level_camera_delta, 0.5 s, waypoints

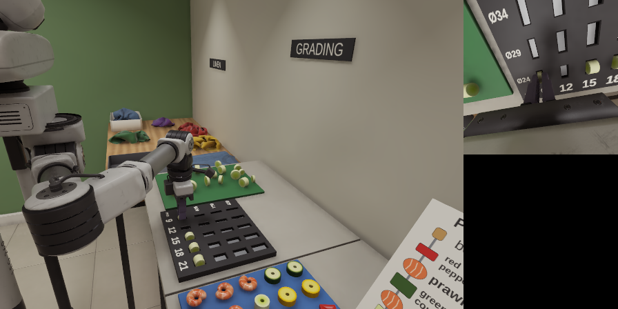R -135 462 699, 0 100 1, 37 1 -93, 7. Base. Camera 492, 1 36 93, 100 -3 0

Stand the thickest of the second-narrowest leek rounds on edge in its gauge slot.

R500494500500500500512 B500500500
